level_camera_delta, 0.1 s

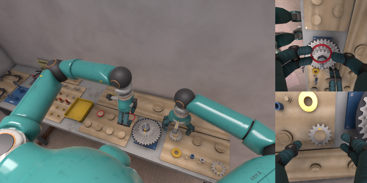R 109 687 364, -4 100 3, -93 -5 37, 82, tips 0 -50 145, 12 49 147, -12 49 147. L -92 587 378, 0 100 -2, 37 2 93, 34, tips 0 28 130, 12 -24 130, -12 -24 130. Base. Camera 749, -8 74 66, 99 10 0

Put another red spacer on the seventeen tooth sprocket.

R500500500500500500501t500499500i500500500m500500500 L547500488500500500485t500496498i500503499m500503499 B500500500
